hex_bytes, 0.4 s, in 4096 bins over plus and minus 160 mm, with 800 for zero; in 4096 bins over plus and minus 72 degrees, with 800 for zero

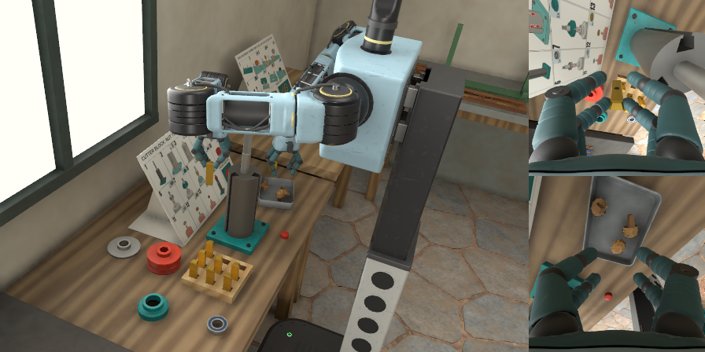R 149 824 1364, 0 100 0, 97 0 24, 44, tips 19 -30 131, 19 30 131, -19 30 131, -19 -30 131. L -73 692 1157, 3 100 -3, 100 -3 -9, 23, tips 19 20 131, 19 -20 131, -19 -15 129, -19 15 129. Base. Camera 954, 6 53 85, 99 -11 0

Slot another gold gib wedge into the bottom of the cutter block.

8008008008008008009AC800800800800800800800800800800800800A83A4E61780E7E172ECB3800800800800800800800800800800800800800800800
